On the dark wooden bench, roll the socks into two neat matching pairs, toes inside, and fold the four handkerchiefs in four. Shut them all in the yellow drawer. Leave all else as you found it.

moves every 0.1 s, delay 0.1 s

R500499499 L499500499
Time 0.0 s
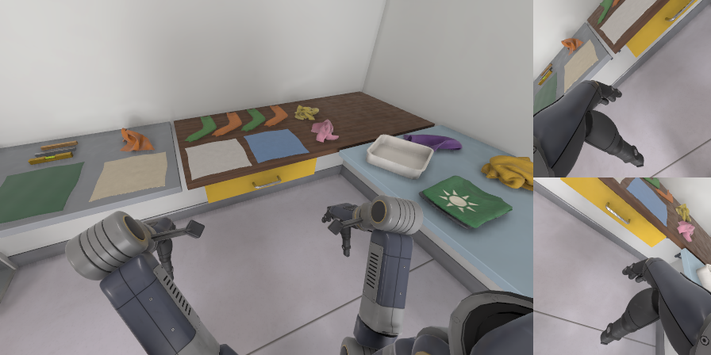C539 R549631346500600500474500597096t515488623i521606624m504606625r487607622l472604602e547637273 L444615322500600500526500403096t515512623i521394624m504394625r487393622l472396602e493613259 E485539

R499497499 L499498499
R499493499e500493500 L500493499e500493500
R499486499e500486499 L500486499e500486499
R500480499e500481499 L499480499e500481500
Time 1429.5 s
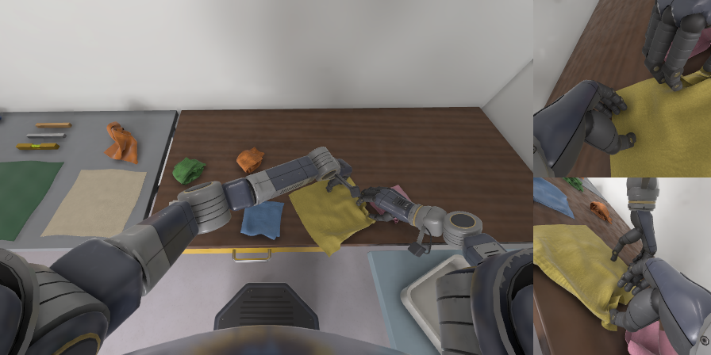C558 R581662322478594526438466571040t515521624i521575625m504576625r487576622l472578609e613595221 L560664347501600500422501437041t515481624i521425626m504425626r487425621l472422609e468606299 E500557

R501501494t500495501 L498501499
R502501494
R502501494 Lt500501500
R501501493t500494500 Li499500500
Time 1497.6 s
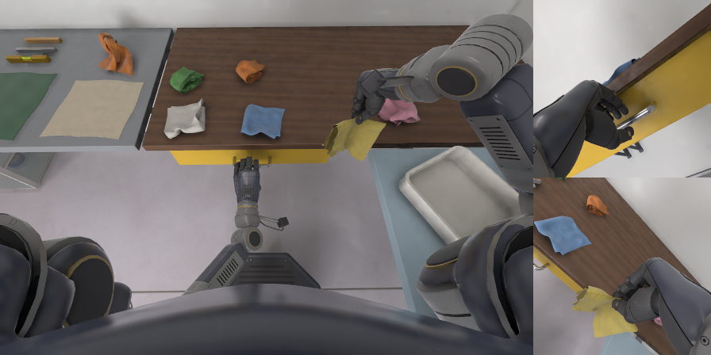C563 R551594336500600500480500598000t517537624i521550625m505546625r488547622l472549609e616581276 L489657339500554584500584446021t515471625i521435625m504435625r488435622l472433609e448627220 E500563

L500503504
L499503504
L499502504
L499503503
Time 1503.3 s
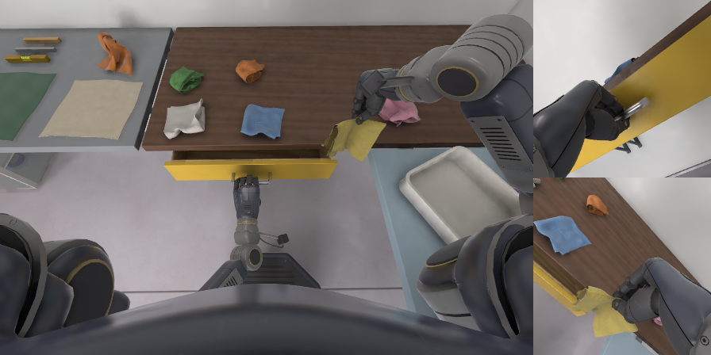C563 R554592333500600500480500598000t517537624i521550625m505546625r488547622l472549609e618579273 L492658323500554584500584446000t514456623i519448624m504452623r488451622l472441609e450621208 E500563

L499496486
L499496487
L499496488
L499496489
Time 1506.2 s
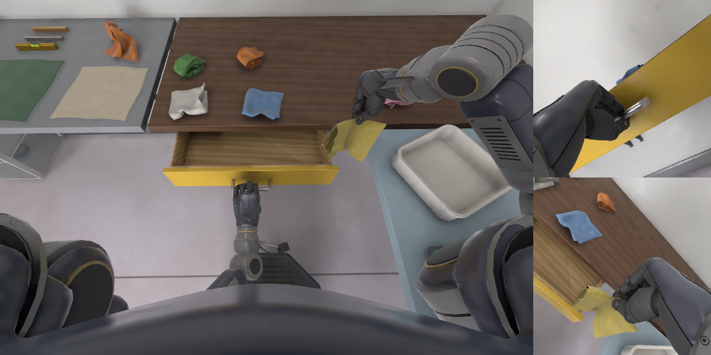C564 R550592333500600500479500598000t517537624i521550625m505546625r488547622l472549609e615579274 L489659318499554584500584446000t514456623i519448624m504452623r488451622l472441609e446620205 E500563

B484500500
B483500500
B483500500
B483500500
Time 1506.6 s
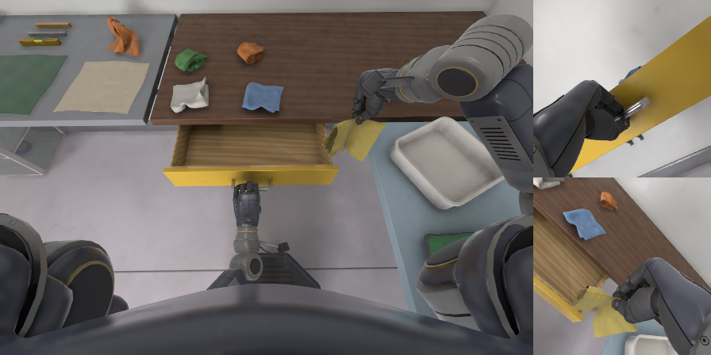C563 R550593334500600500481500598000t517537624i521550625m505546625r488547622l472549609e614580274 L488659320500554584500584446000t514456623i519448624m504452623r488451622l472441609e444620207 E500563

B483500500
B483500500
B483500500
B484500500
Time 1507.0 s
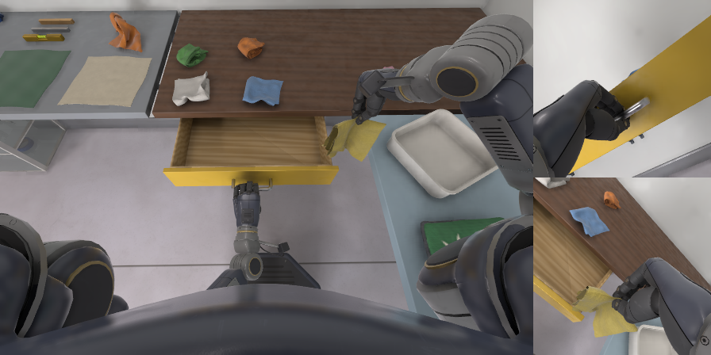C564 R552593332500600500481500598000t517537624i521550625m505546625r488547622l472549609e616580271 L490659318501554584499584446000t514456623i519448624m504452623r488451622l472441609e445620206 E500563

B484500500
B484500500
B485500500
B486500500
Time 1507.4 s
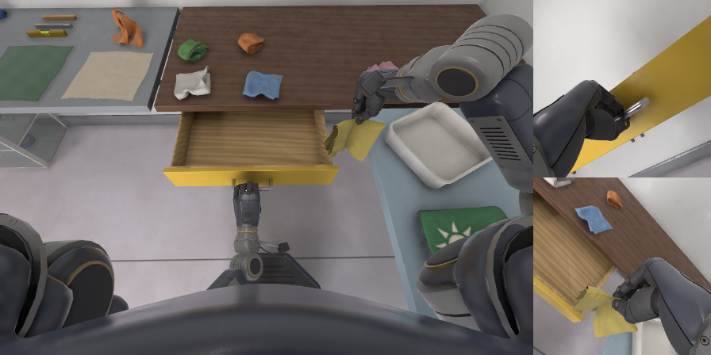C564 R549595332500600500480500598000t517537624i521550625m505546625r488547622l472549609e614582273 L488661318500554584500584446000t514456623i519448624m504452623r488451622l472441609e445622205 E500563

B486500500
B486500501
B487500501
B489500500
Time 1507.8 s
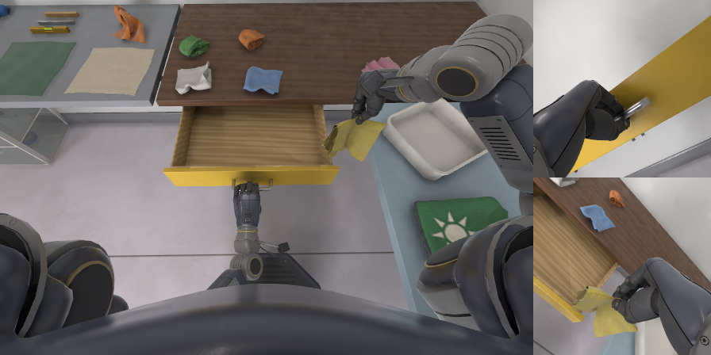C564 R547595332500600500480500598000t517537624i521550625m505546625r488547622l472549609e612582273 L486662318500554584500584446000t515456623i519448624m504452623r488451622l472441609e442623206 E500563

B490500500
B490500500
B490500500
B491500500
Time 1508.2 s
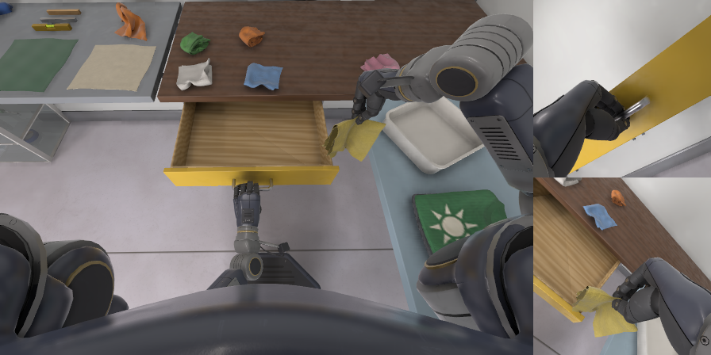C563 R552592334500600500480500598000t517537624i521550625m505546625r488547622l472549609e617579275 L491659320500554584500584446000t515456623i519448624m504452623r488451622l472441609e448619207 E500563

B493500500
B494500500
B495500500
B496500500
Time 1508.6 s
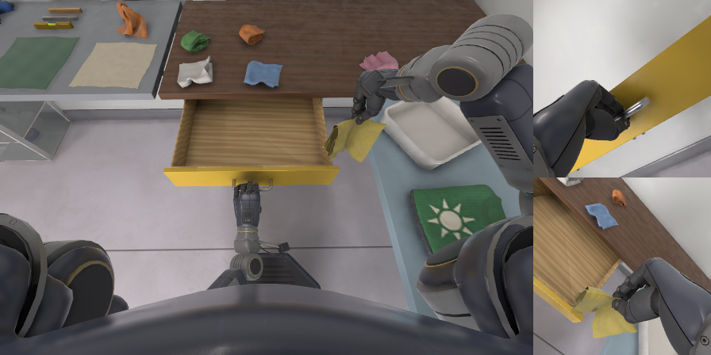C564 R551594334500600500479500598000t517537624i521550625m505546625r488547622l472549609e616581275 L489661319499554584500584446000t515456623i519448624m504452623r488451622l472441609e447622206 E500563

B497500500
hold
hold
hold
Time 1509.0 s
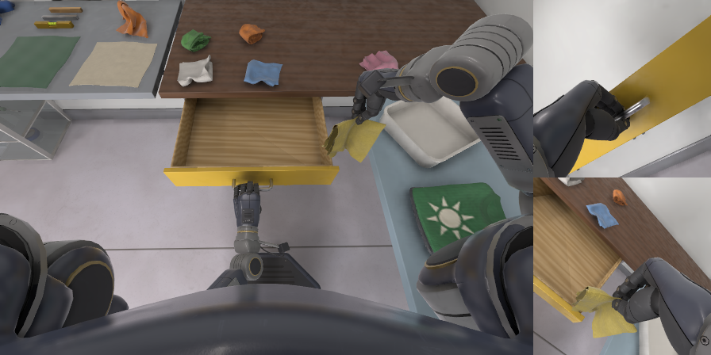C563 R549596338500600500480500598000t517537624i521550625m505546625r488547622l472549609e613583278 L488663324500554584500584446000t515456623i519448624m504452623r488451622l472441609e444624211 E500563

L499499499500500500500
hold
hold
hold
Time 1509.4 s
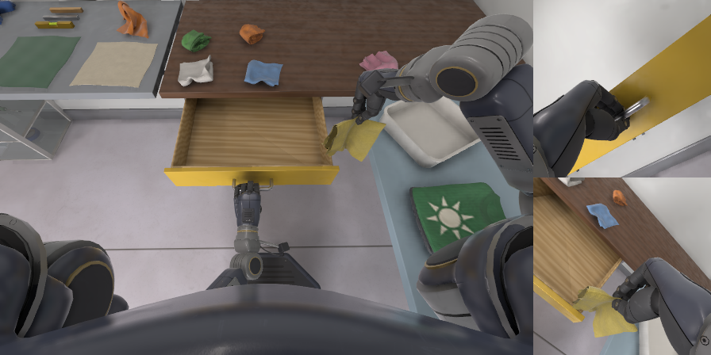C563 R549596338500600500480500598000t517537624i521550625m505546625r488547622l472549609e614583279 L488663324501554584499584446000t514456623i519448624m504452623r488452621l472441609e444624212 E500563

Lr500503498
hold
hold
hold
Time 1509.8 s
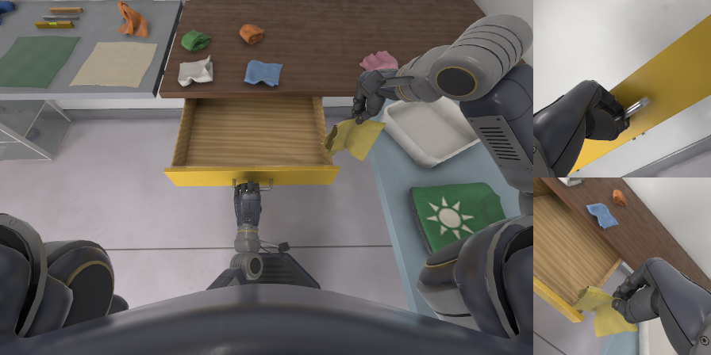C563 R549596338500600500480500598000t517537624i521550625m505546625r488547622l472549609e613583278 L488663324501554584499584446000t514456623i519448624m504452623r488452621l472441609e444624212 E500563

hold
Ll501502500
hold
Ll501503499
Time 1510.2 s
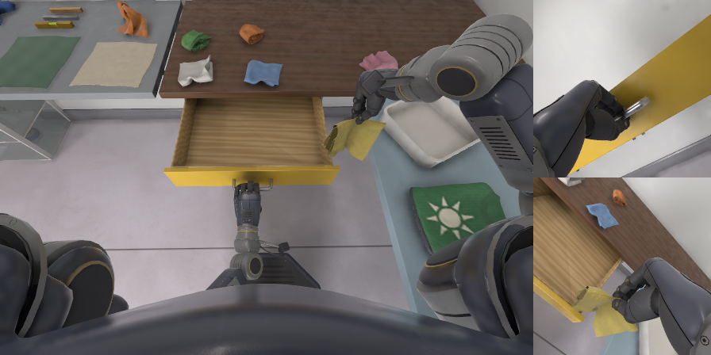C563 R549596338500600500480500598000t517537624i521550625m505546625r488547622l472549609e614583278 L488663324501554584499584446000t514456623i519448624m504452623r488452621l472441610e444624212 E500563

Lr501503499
hold
hold
Ll500502500
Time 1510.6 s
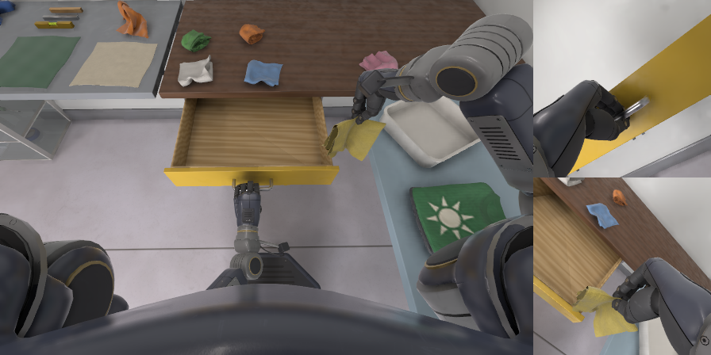C563 R549596338500600500480500598000t517537624i521550625m505546625r488547622l472549609e614583278 L488663324501554584499584446000t514456623i519448624m504452623r488451621l473441609e444624212 E500563

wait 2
Lt504474487i501514494m500504498r500502499
Lt501492497i500504498m500501499r500501500l500501500
Lt500501500i499499500m500499500r500499500l500499500
Lt500502500i499498500m500498500r500498500l500497500
Lt500502499i499497500m500496500r500496500
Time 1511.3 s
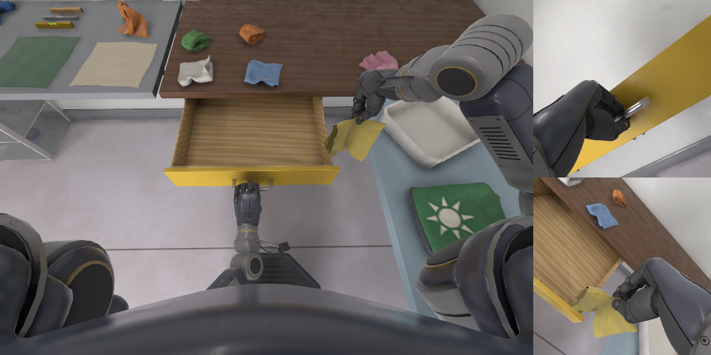C563 R549596338500600500480500598000t517537624i521550625m505546625r488547622l472549609e614583279 L488663324500554584499584446000t515458624i519446625m504451623r488450622l472440610e444624212 E500563

Lt500504499i500496500m500494500r500496499l500495500
Lt500514500i500488501m500486502r500486500l501492500
Lt500514501i502490501m500487502r500488500l500493500
Lt500509501r500490500
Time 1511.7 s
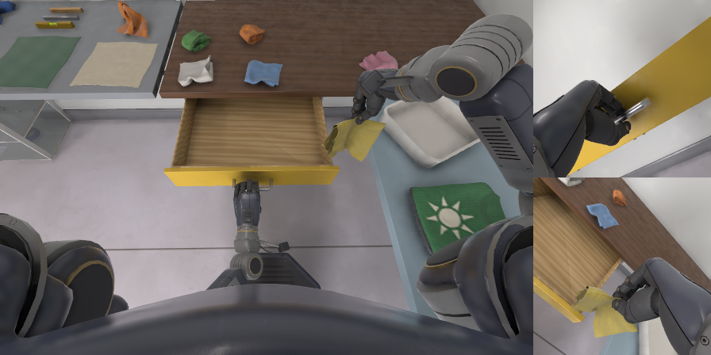C563 R549596338500600500480500598000t517537624i521550625m505546625r488547622l472549609e614583279 L488663324500554584500584446013t515467624i519438625m504440624r488440621l473433610e444624212 E500563

Lr500495500
Lm500498500
Ll500501499
hold
Li501500500
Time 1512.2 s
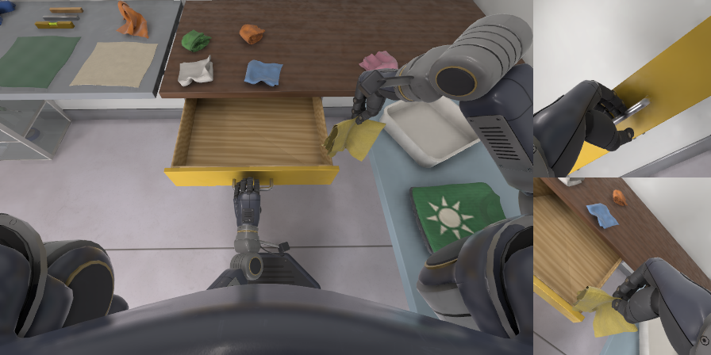C563 R549596338500600500480500598000t517537624i521550625m505546625r488547622l472549609e614583279 L488663324500554584499584446024t515473624i521434625m504434625r488433621l473432609e444624212 E500563

hold
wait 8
Le492503505
Le485505509
Le484505511
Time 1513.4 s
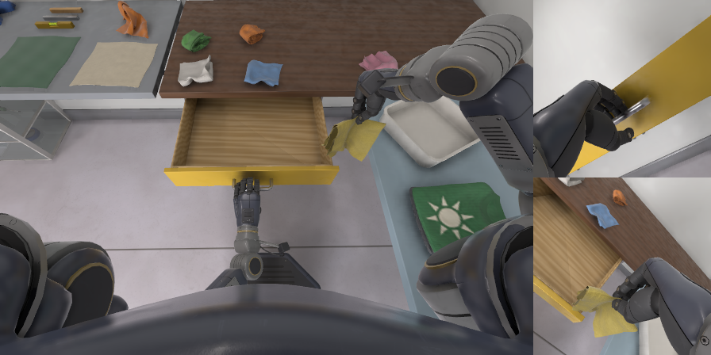C563 R549596338500600500480500598000t517537624i521550625m505546625r488547622l472549609e614583279 L488663324500554584499584446024t515473624i521434625m504434625r488433621l473432609e441625214 E500563

Le484504511
Le485504512
Le486504512
Le487503512
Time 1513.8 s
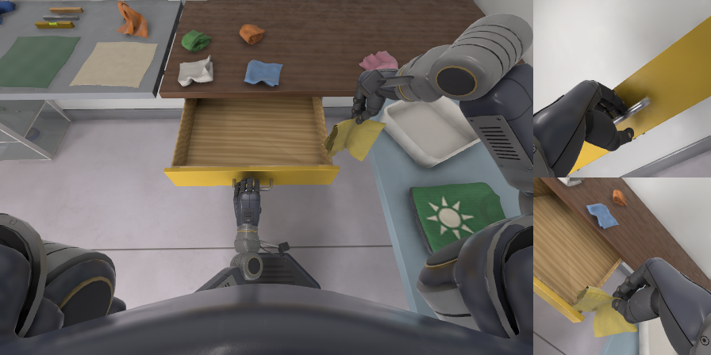C563 R549596338500600500480500598000t517537624i521550625m505546625r488547622l472549609e614583279 L488663324501554584499584446024t515473624i521434625m504433625r488433621l473432609e434627219 E500563

Le488503513
R499500499500499500500 L499499497e489502510
R498501500500497500500 L500497493
R498501500500496500500 L500494489
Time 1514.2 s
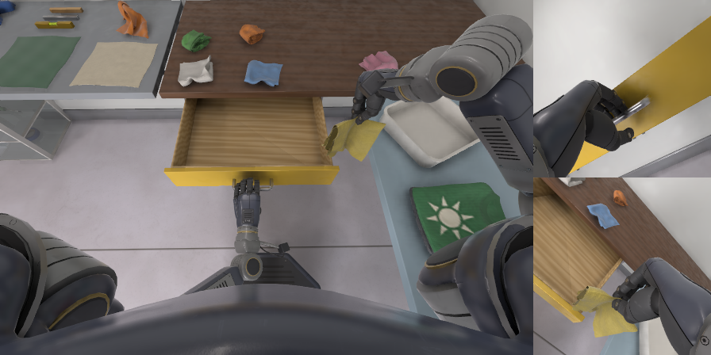C563 R549597338500600500478500598000t517537624i521550625m505546625r488547622l472549609e614584278 L488662323500554584500584446024t515473624i521434625m504433625r488433621l473432609e429627222 E500563

R498502500500495500500 L499493486
R498502500501495500500 L500493486
R497502500501495500500 L500493488
R497502501500494500500 L499493490
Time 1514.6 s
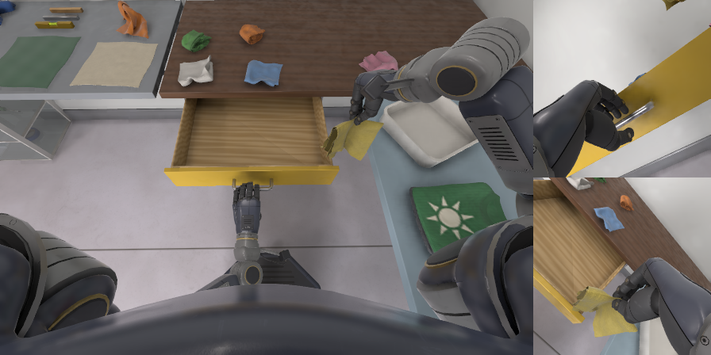C563 R548598339500600500471500596000t517537624i521550625m505546625r488547622l472549609e613585278 L488660317500554584500584446024t515473624i521434625m504433625r488433621l473432609e428625218 E500563

R497503502500494500500 L499492493
R497503501500494500500 L499491496
R496503501500493500500 L497489498499502500500
R495503502501493500500 L494488499499503500500
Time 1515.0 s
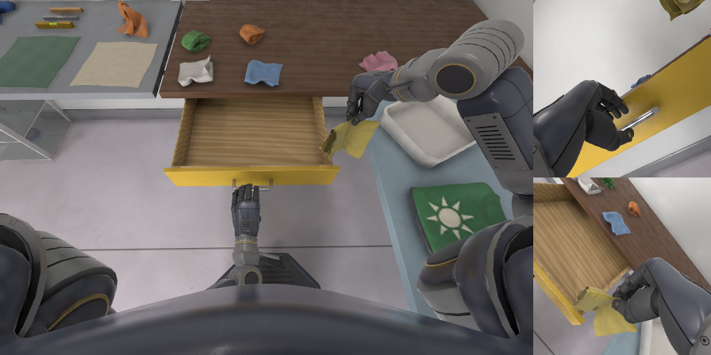C563 R547599340500600500462500592000t517537624i521550625m505546625r488547622l472549609e613587277 L487656316501555584499584445024t515473624i521434625m504433625r488433621l473432609e426623215 E500563

R494503502501493500500 L491487500499503500500
R493503502500493500500 L487486500499503500500
R493504502500492500500 L483484499499503500500
R493504503500492500500 L480483499498504500500e483486488
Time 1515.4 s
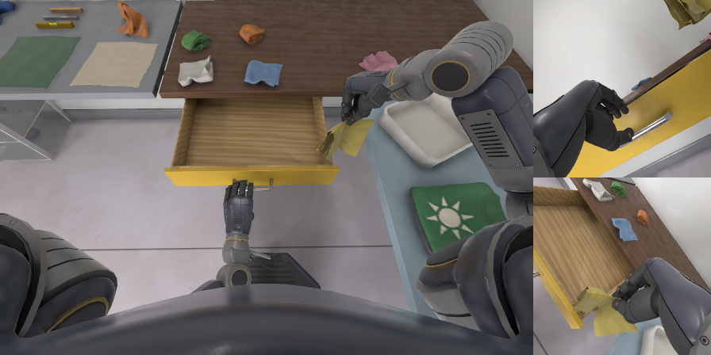C563 R544601341500600500451500587000t516537624i521550625m505546625r488547622l472549609e612588278 L482650316505557582496582444024t515473624i521434625m504433625r488433621l473432609e422619210 E500563

R492504504500491500500 L477482500498504500500e481484488
R491504504500490500500 L474481500498504500500e481481488
R491505504500490500500 L472481500498504500500
R491505504500490500500 L471481500498504500500
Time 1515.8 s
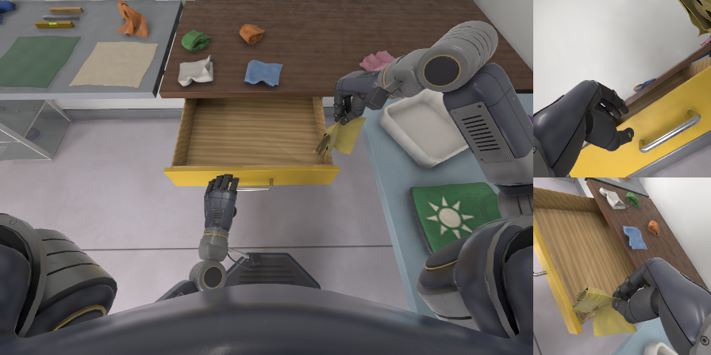C563 R541603343500600500439500579000t516537624i521550625m505546625r488547622l472549609e610589280 L472642316510560580492580441024t515473624i521434625m504433625r488433621l473432609e413610205 E500563

R491505504500490500500 L470480500498505500500
R491506504500489501500e497500505 L471481500497505500500
R492507505501488501500 L473482502495504501500
R493508505501487500500 L473482505493502502500
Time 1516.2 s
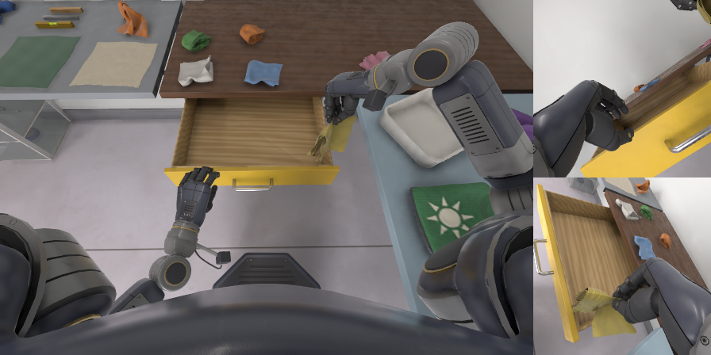C563 R537606346500600500427500568000t516537624i521550625m505546625r488547622l472549609e609590283 L459634317516564575487577437024t515473624i521434625m504433625r488433621l473432609e404599201 E500563

R492508505500486500500 L473482510491502502500
R493508506500486500500 L474483513490503502500
R494508506500488500500 L477484515491503502500e557529491
R495508505500489500500 L479485516491502503500e559542506
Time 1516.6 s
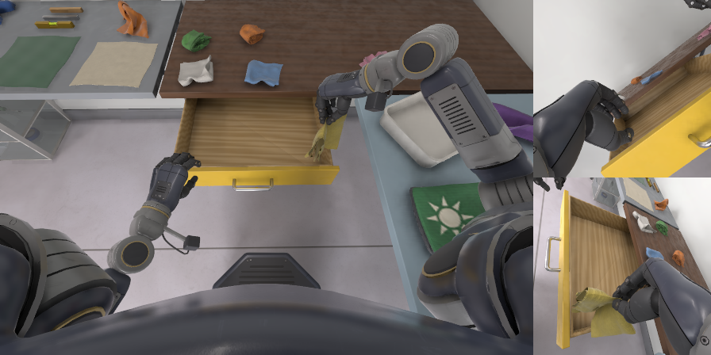C563 R534610349500600500414500552000t516537624i521550625m505546625r488547622l472549609e606591286 L448627322516575565482567428024t515473624i521434625m504433625r488433621l473432609e418603195 E500563

R495508504500488500500 L480486518490503503500e541547529
R494509505500487500500m500489494 L479488520489503503500e527549548
R494509505501487500500 L482487521489502503500e520547561
R495509504501487500500 L487487520489502503500
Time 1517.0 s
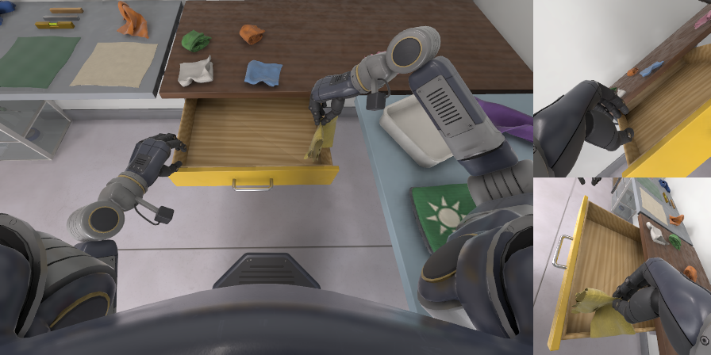C563 R532615351500600500406500534000t516538623i521550625m504546625r488547622l472549609e603591290 L439621331515584552476554419024t515473624i521434625m504433625r488433621l473432609e432624214 E500563

R497508502500490500500 L492488517490500502500
R498506501500493500500 L496490514490498502500
R498506501500494500500 L498491513490497502500
R498506501500494500500 L500491514489496502500e550498580
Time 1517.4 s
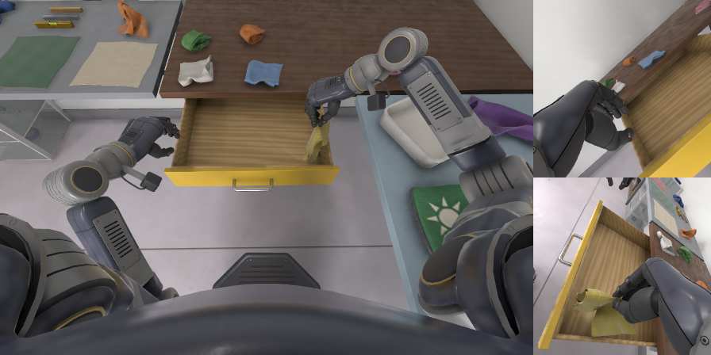C563 R531618352500600500402500522000t516538623i521550625m504546625r488547622l472549609e601592292 L437617337511591539477541412024t515473624i521434625m504433625r488433621l473432609e449634247 E500563

R497507501500494500500 L499490516489496502500
R497506501500495500500 L498488516490496502500
R498506501500495500500 L498489515491496502500
R498505500500495500500 L498490514491497502500
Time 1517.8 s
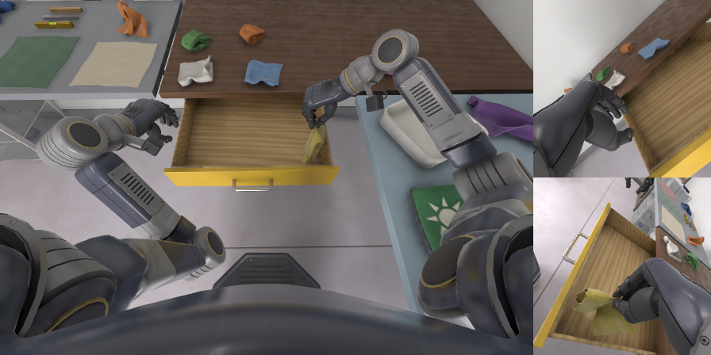C563 R530621353500600500401500514000t516538623i521550625m504546625r488547622l472549609e599592293 L436613344507597525482526405024t515473624i521434625m504433625r488433621l473432609e461627274 E500563

R498505500500495500500 L498491513491497502500
R498505500500496500500 L499493513492497502500
R498505500500496500500 L499493513494497501500
R499504500500496500500 L499493511494497501500e506486521
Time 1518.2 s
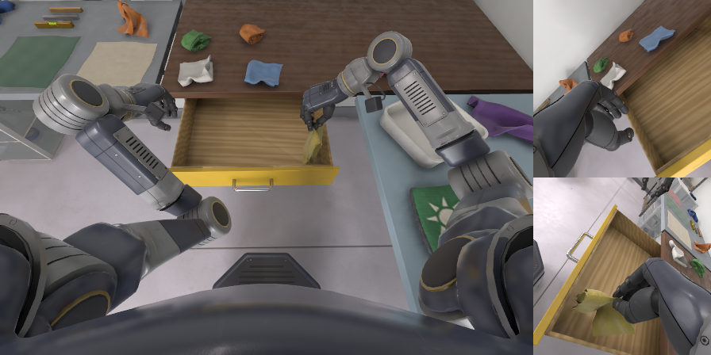C563 R529624354500600500400500507000t515538623i521550625m504546625r488547622l472549609e598593295 L435610350503599513485513402024t515473624i521434625m504433625r488433621l473432609e463621287 E500563

R499503500500497500500 L499494510494497502500e507485519
R499503500500497500500 L500495510495498501500
R499503499501497500500 L500495509495498501500
R499503499501497500500 L500495509495498501500
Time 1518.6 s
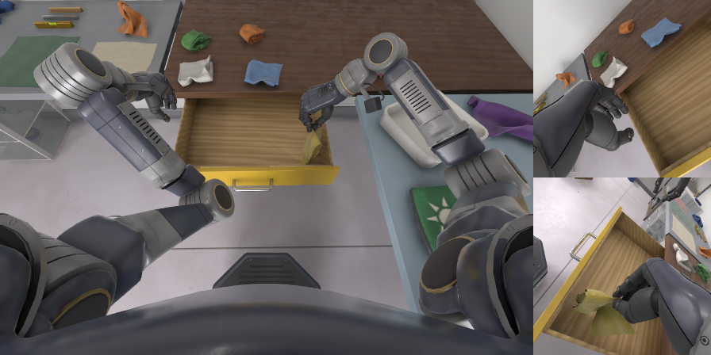C563 R529625354500600500400500502000t515538623i521550625m504546625r488547622l472549609e597593295 L435607354501600504489504401024t515473624i521434625m504433625r488433621l473432609e465615294 E500563

R500502499500498500500 L499496508496498501500
R500501499 L499497504
hold
hold
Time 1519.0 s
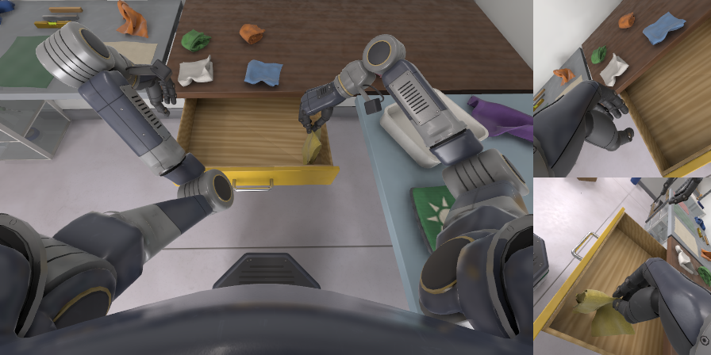C563 R529626354500600500400500500000t515538623i521550625m504546625r488547622l472549609e596593295 L435606356500600500491500400024t515473624i521434625m504433625r488433621l473432609e465613297 E500563

hold
L500500499
hold
L501500498
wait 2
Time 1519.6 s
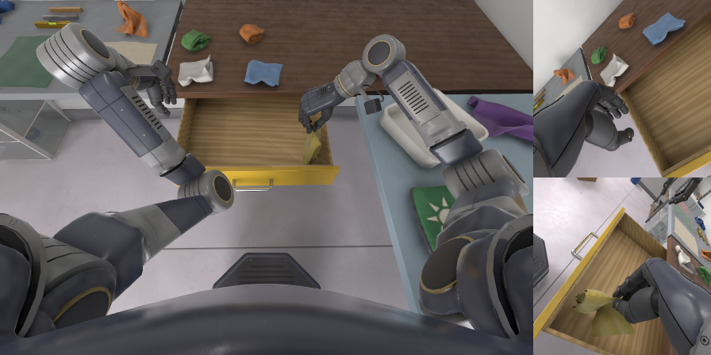C563 R529626354500600500400500500000t515538623i521550625m504546625r488547622l472549609e596593295 L435606356500600501491501400024t515473624i521434625m504433625r488433621l473432609e465613296 E500563

hold
R499502500
R499505501500499499500
R499506501e499498502
R499506500e500498501
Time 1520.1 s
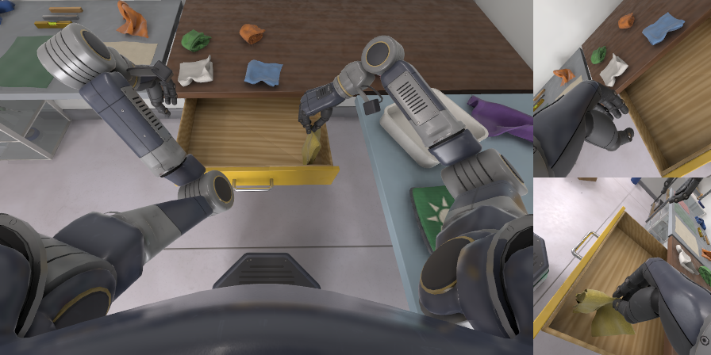C563 R529628354501600500400501499000t515538623i521550625m504546625r488547622l472549609e596593296 L435606356500600501491501400024t515473624i521434625m504433625r488433621l473432609e465613296 E500563

R499507500501500499500
R499508500
R498508501500500499500
R498509501500500499500
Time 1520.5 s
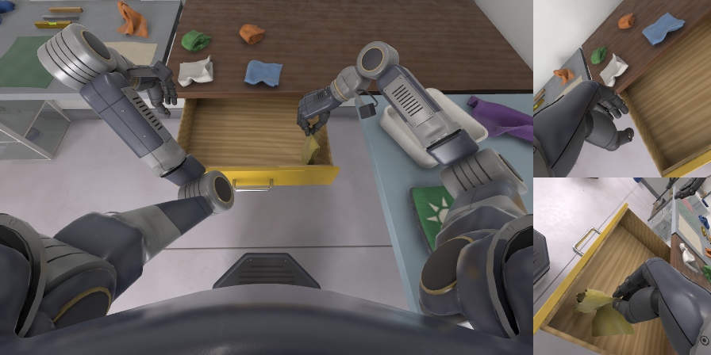C563 R529631355502600500400502499000t515538623i521550625m504546625r488547622l472549609e595594296 L435606356500600501491501400024t515473624i521434625m504433625r488433621l473432609e465613296 E500563

R497510500500500498500
R497511499500500496500
R496513499500500495500
R494513499500500495500
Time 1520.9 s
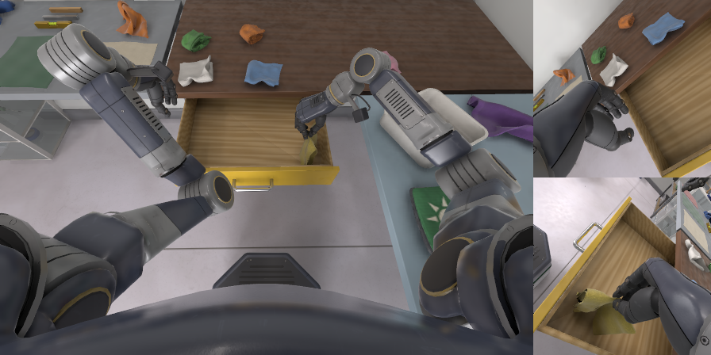C563 R528636355506600500400506499000t515538623i521550625m504546625r488547622l472549609e594595297 L435606356500600501491501400024t515473624i521434625m504433625r488433621l473432609e465613296 E500563

R492513500501500494500
R491514500501500494500
R489514499500500494500
R488513499500500494500
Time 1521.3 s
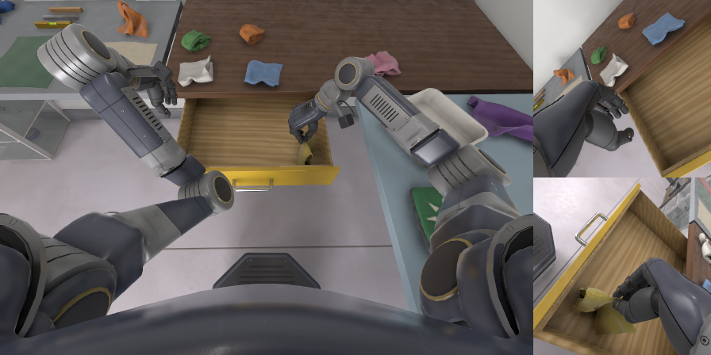C563 R525643356515599500401515500000t515538623i521550625m504546625r488547622l472549609e590595300 L435606356500600501491501400024t515473624i521434625m504433625r488433621l473432609e465613296 E500563

R487513500500500494500
R486512500500500495500e488497511
R486512499501500495500e488496511
R486511499501500495500
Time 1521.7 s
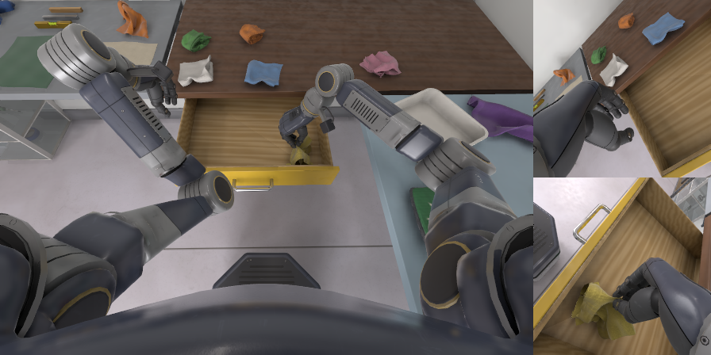C563 R519649356524597500403524499000t515538623i521550626m504546625r488547622l472549609e585594304 L435606356500600501491501400024t515473624i521434625m504433625r488433621l473432609e465613296 E500563

R485511499500500495500
R486510499500500494500
R486509499500500494500
R487509499501500495500
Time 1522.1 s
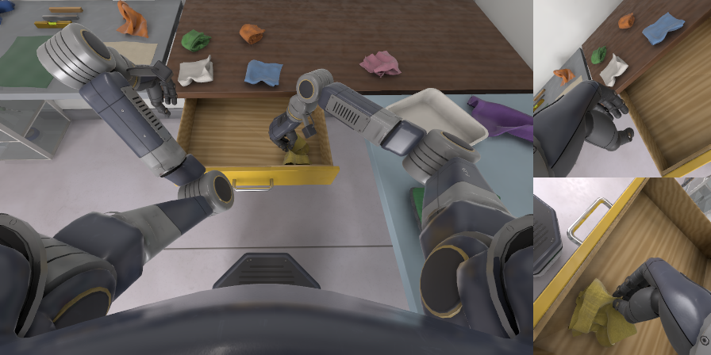C563 R513653356532595500405532500000t515538623i521550626m504546625r488547622l472549609e578593309 L435606356500600501491501400024t515473624i521434625m504433625r488433621l473432609e465613296 E500563

R488508498501500495500
R489507498500500495500
R489506499500500496500
R491505500500500496500
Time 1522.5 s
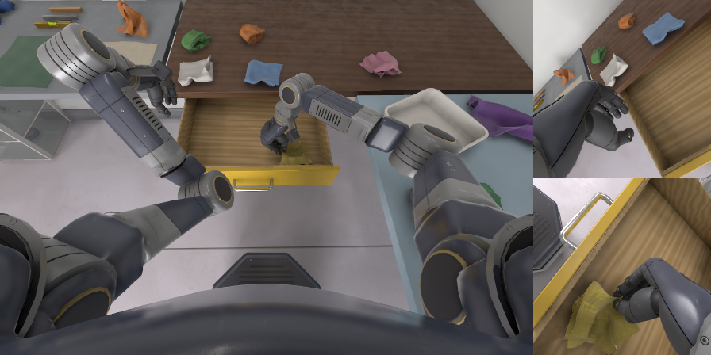C563 R508657355539592500408539500000t515538623i521550626m504546625r488547622l472549609e571593311 L435606356500600501491501400024t515473624i521434625m504433625r488433621l473432609e465613296 E500563

R492505499500499497500
R492504499501500497500
R493504499501500498500
R494503499500500498500
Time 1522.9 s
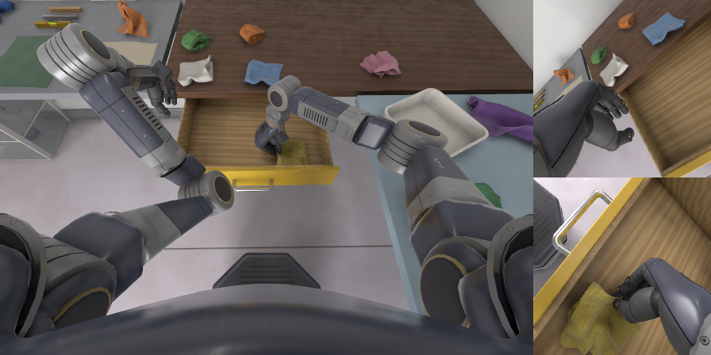C563 R505659356544590500410544500000t515538623i521550626m504546625r488547622l472549609e567592313 L436606356500600501491501400024t515473624i521434625m504433625r488433621l473432609e465613296 E500563

R495503499500500498500
R495503499500500498500
R497502499
R499500499
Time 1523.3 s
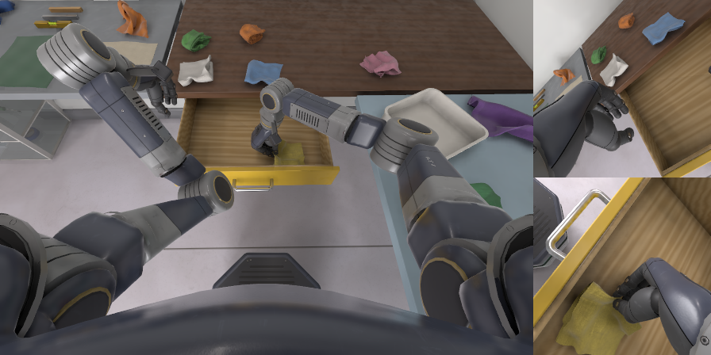C563 R503661355546589500411546499000t515538623i521550626m504546625r488547622l472549609e563592314 L435606356500600501491501400024t515473624i521434625m504433625r488433621l473432609e465613296 E500563

hold
hold
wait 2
R501499499
hold
